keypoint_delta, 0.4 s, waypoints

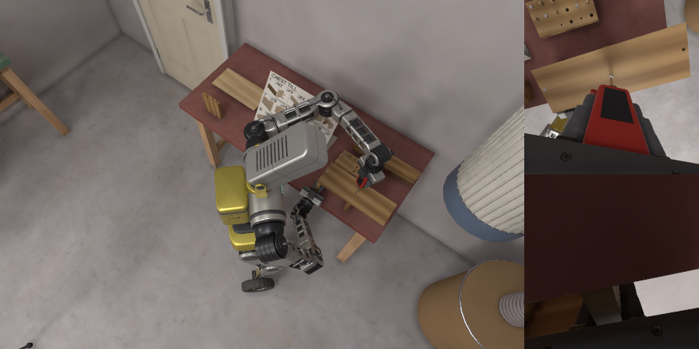R 269 1507 691, 60 -23 77, -79 1 62, 18. L 394 1280 588, 0 100 1, 38 1 -92, 42. Base. Camera 1580, -2 90 43, 100 2 0

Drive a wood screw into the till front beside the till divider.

R500501500485497510514498488 L501517501496500505505501487 B500500500
